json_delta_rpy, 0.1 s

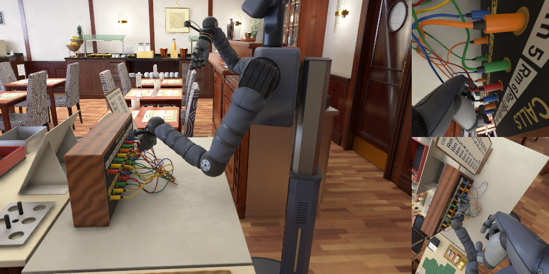R 399 -129 519, -2 91 -41, 32 -38 -87, 11, tips 17 29 106, 17 66 108, 6 43 74, -10 41 66, -21 39 59. L 635 -28 183, 79 -62 -1, 7 8 99, 12, tips 17 -28 106, 18 -66 108, 6 -43 74, -10 -39 68, -21 -39 62. Camera -26 1197 635, 25 -92 -31, -96 -26 1

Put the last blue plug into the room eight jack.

{"left": {"position": {"x": -6.9, "y": -0.7, "z": 1.1}, "grip": 0.11}}
